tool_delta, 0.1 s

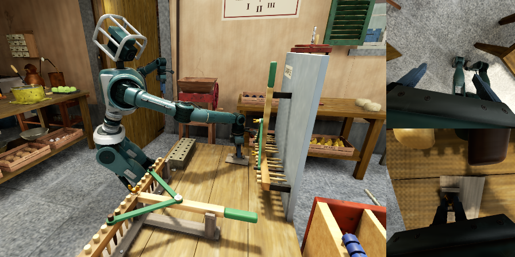R 251 546 986, 10 99 -1, -8 -1 -100, 16. L -234 293 1541, 0 100 0, 28 0 -96, 110. Base. Camera 571, 0 37 93, 100 1 0

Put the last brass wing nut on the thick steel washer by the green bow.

R500500500500500500484 B500500500
